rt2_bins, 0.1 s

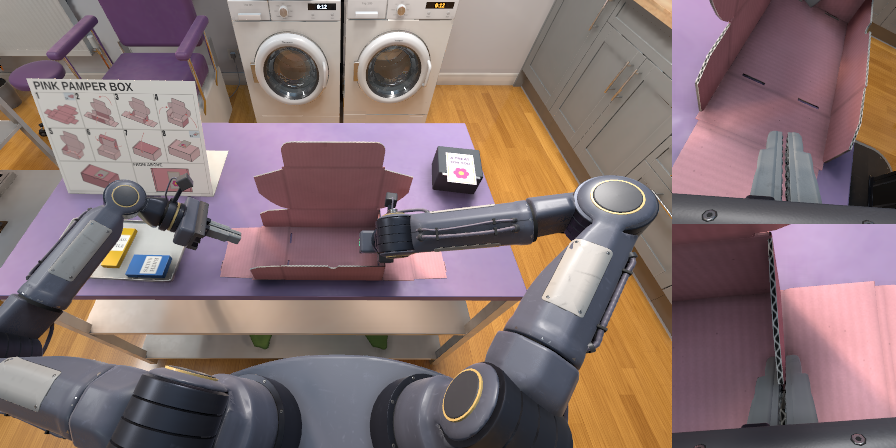R 447 -109 18, 44 0 -90, 0 -100 0, 2. L 431 233 86, 2 -78 -62, -94 -22 25, 3. Base. Head 0 55. Camera 42 1 693, 57 0 -82, 0 -100 0

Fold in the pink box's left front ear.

0 128 128 128 128 128 128 255 117 127 125 135 152 150 255 128 128 128 128 128
